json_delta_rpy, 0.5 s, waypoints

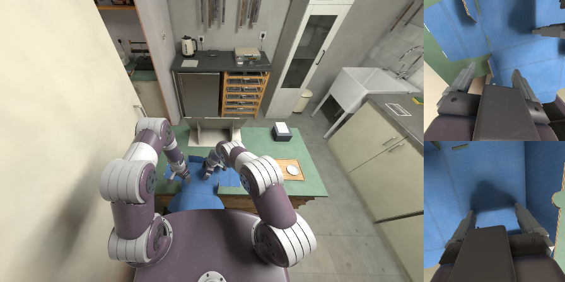R 466 38 888, 3 26 -96, 99 -10 0, 89. L 389 176 969, 1 1 -100, -55 -84 -2, 84. Base. Head 0 52. Camera 17 1 1793, 62 0 -78, 0 -100 0

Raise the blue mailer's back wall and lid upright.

{"right": {"position": {"x": 0.8, "y": -0.2, "z": -3.6}, "rotation": {"roll": 0.0, "pitch": -0.2, "yaw": 0.0}}, "left": {"position": {"x": 1.4, "y": 8.1, "z": -1.6}, "rotation": {"roll": -0.3, "pitch": 0.1, "yaw": -40.3}}}
